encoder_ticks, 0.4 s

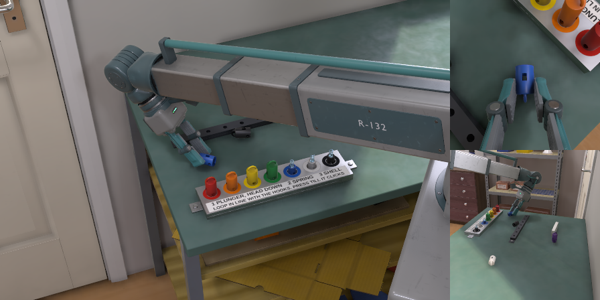R joints 15 75 143 143 -9 -111 164, 610 -180 29, -60 1 -80, -1 100 1, 21. Torso joints 695. Base. Camera 82 825 1059, 31 -67 -67, -92 -38 -5
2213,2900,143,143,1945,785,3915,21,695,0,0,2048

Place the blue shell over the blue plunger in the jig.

2202,2948,121,121,1883,749,3529,0,695,0,0,2048
